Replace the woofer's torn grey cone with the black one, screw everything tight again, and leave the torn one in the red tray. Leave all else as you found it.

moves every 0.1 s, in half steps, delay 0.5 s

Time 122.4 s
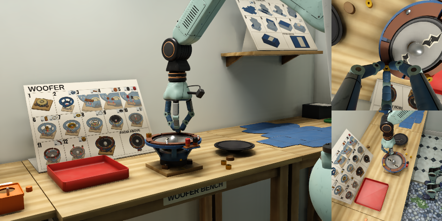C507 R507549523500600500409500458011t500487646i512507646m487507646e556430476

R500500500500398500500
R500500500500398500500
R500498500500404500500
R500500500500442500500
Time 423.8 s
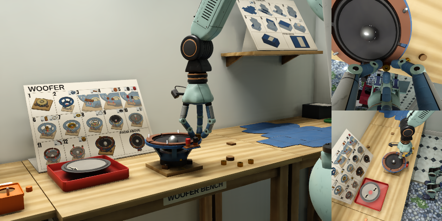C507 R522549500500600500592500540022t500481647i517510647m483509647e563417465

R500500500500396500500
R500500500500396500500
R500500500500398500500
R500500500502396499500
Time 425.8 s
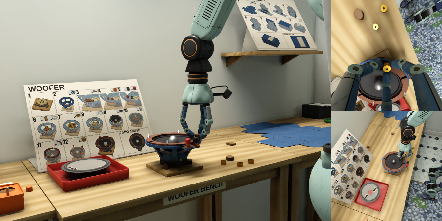C507 R522549500500600500464500407022t500481647i517510647m483509647e563417465

R500500500500480500500
R500500500500496500500
hold
hold
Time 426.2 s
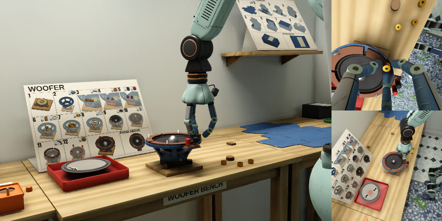C507 R522549500500600500540500408022t500481647i517510647m483509647e563417465

Rt500506500i495497500m505498500
hold
Rt500506500i495497500m505498500
Rt500501499i494497499m505497499
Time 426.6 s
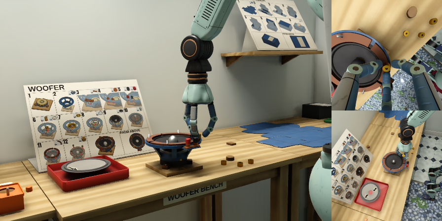C507 R522549500500600500563500423022t500481647i517510647m483509647e563417465

R500500500500508500500i494497499m501499499
R500502500500544500500t500505497i495497497m505497497
R500502500500582500500t500510496i492495495m509495495
R500500500500600500500t500511496i490495494m511493494
R500500500500604500500i488495493m512491493
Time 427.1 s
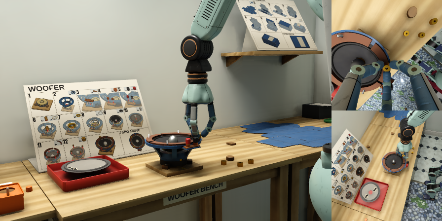C507 R522549500500600500563500423014t500485648i513507647m487508647e563417465

R500500500500602500500
R500500500500602500500m511490493
R500500500500604500500i488496494
R498500501501604502500
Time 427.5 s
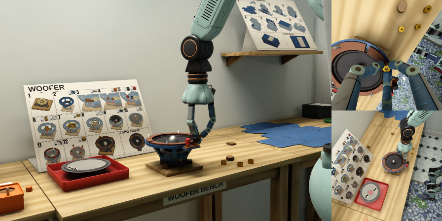C507 R522549500500600500535500406012t500486646i512505647m488508647e563417465

R498500501501604502500
R500500500498602501500
R500500500498602501500
R500500500500604500500
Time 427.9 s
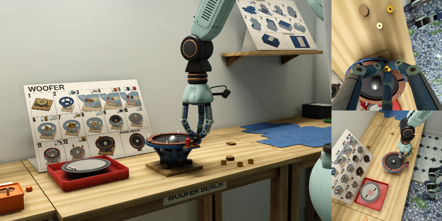C507 R522550500500600500459500409011t500487647i511505646m488509647e563417465

R500500500500602500500i488497494
R500500500500602500500
R501500502500604500500
R502500499500604500500
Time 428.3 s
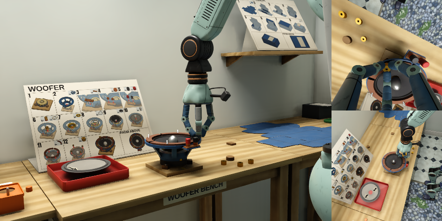C507 R522550500500600500406500465011t500487647i511506646m488508647e563417465

R502500499499604503500
R502500499501604502500m511489493
R503500501500602500500
R502500499500602500500
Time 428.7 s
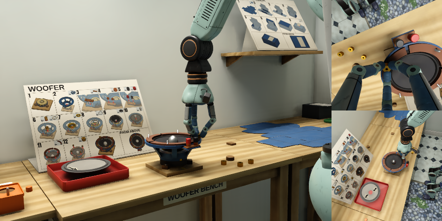C507 R522550500500600500409500542011t500487647i511506646m488508647e563417465

R502498499500602500500
R502498499500604500500i487497493
R503500501500604500500
R503500501501602502500
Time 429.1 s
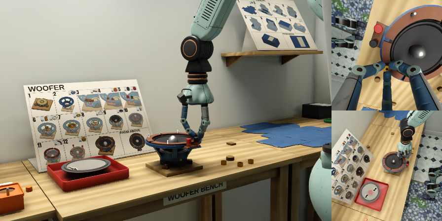C507 R522550500500600500466500594011t500488647i511506647m488508647e563417465

R502498499501604502500
R502498499500604500500
R502498499500604500500
R502500499500604500500
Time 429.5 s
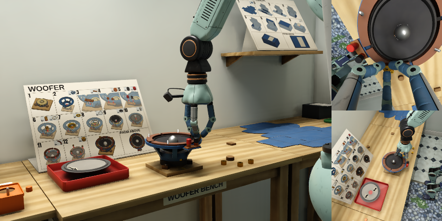C507 R521550500500600500542500591011t500487647i511506647m487508647e563417465

R502500499500602500500
R502500499500596500500
R500498500500558500500i489497495m512491493
R500498500500522500500
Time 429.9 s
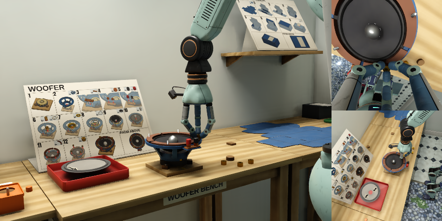C507 R521550500500600500594500534011t500487647i511507646m487507647e563417465

Rt500507497i491498496m511492494
hold
hold
hold
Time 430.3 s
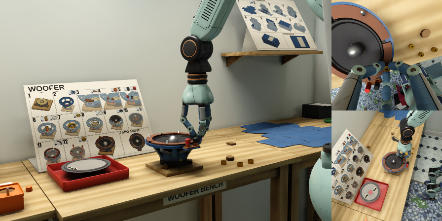C507 R522550500500600500592500460011t500487647i510507646m487507647e563417465

Rt500504498i495499498m506496497
Rt500501500i499500500m501500500
Rt500498500i502501500m498501500
Rt500496500i504502500m496502500
Rt500494499i505503499m495502499
Rt500494499
Rt500497499i503501500m500501499
Rm501500500
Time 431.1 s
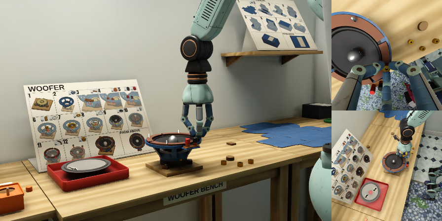C507 R522550500500600500587500451013t500486647i511507647m486508648e563417465

R500500500500474500500t500501500
R500500500500430500500
R500500500500402500500
R500500500500392500500
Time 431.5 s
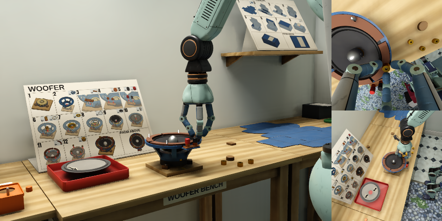C507 R522550500500600500587500451024t500480646i516510646m481510647e563417465

R500500500500392500500
R500500500500390500500
R500500500500392500500
R500500500500392500500
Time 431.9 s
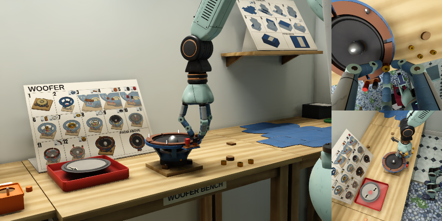C507 R522550500500600500599500484023t500480646i516510646m483510647e563417465

R500500500500392500500
R500500500500392500500
R500500500500390500500
R500500500500390500500
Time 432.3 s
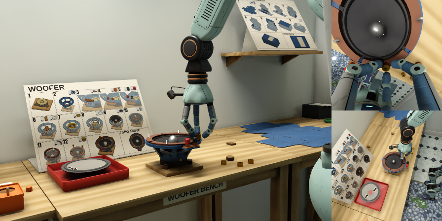C507 R522550500500600500579500562023t500481646i517510646m483510647e563417465

R500500500500390500500
R501500502501392497500
R501500502501392497500
R500500500500392500500
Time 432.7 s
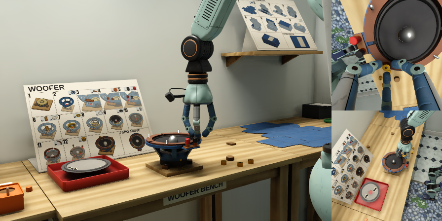C507 R522550500500600500508500600023t500481646i517510646m483510647e563417465

R500500500500392500500
R500500500500392500500
R499500498500390500500
R500500500500392500500
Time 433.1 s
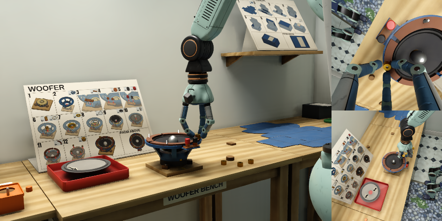C507 R522550500500600500432500573023t500481646i517510646m483510647e563417465

R500500500502390499500
R500500500502390499500
R500500500499392498500
R500500500499390498500
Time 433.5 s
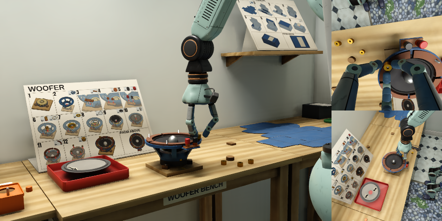C507 R522550500500600500400500500023t500481646i517510646m483510647e563417465

R500500500500392500500
R500500500500390500500
R500500500500418500500
R500500500500462500500
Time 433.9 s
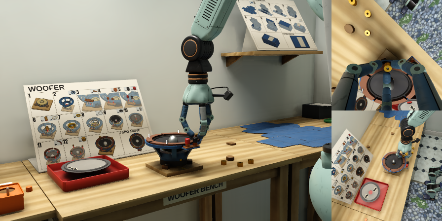C507 R522550500500600500433500426023t500481646i517510646m483510647e563417465

R500500500500490500500
hold
hold
R499500498t500504500i496498500m505498500
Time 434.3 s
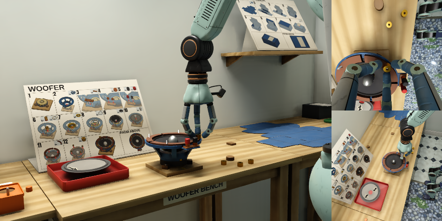C507 R522550500500600500507500400023t500481646i517510646m483510647e563417465

hold
Rt500504500i496498500m505497500
Rt500504500i496498500m505497500
Rt500504500i496497500m500499499
Rt500504500i500500499m500500499
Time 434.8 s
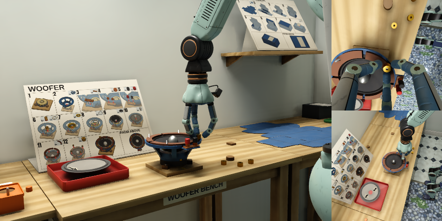C507 R522550500500600500517500401023t500481646i516510646m483510647e563417465

Rt500502499i495497498m506496497
R500502500500508500500t500507496i490494494m513492494
R500502500500544500500t500508495i487493493m515491492
R500500500500584500500m514492493
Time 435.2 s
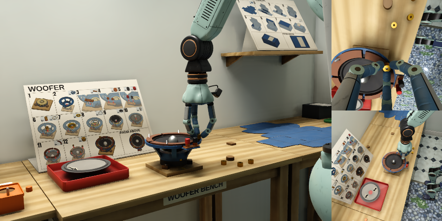C507 R522550500500600500517500401014t500486647i513508647m487508648e563417465

R500500500500602500500t500508496i487495493m514492492
R500500500500604500500t500510495i485494492m515490491
R500500500500606500500i483493491m517489490
R500500500500606500500t500511494i483493490
R500500500500606500500
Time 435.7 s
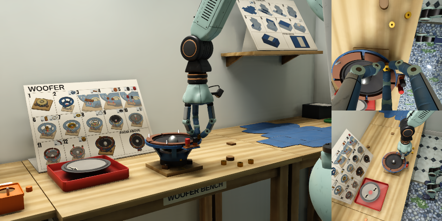C507 R522550500500600500502500400011t500487646i512506646m488507647e563417465

R500500500500606500500
R500500500500606500500
R500500500500604500500
R500500500500606500500
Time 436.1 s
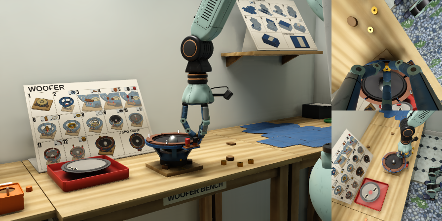C507 R522550499500600500431500428011t500487646i512506646m488507647e563417465

R501500502500606500500
R501500502500608500500
R500500500500606500500i483495491
R502500499501606502500
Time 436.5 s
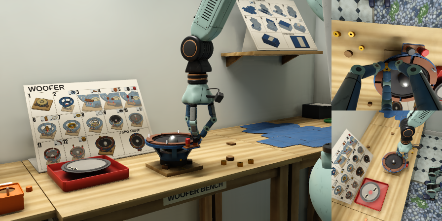C507 R522550499500600500400500499010t500487646i512506646m488507647e563417465

R502500499501606502500
R502500499498606501500
R502500499498606501500
R503500501500606500500
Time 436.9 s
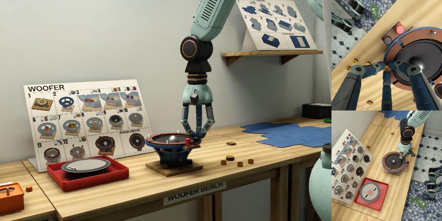C507 R522550500500600500431500572010t500487646i512506646m488507647e563417465

R502498499500606500500
R502498499500604500500
R502500499500604500500
R500500500500608500500i481496490m514487490
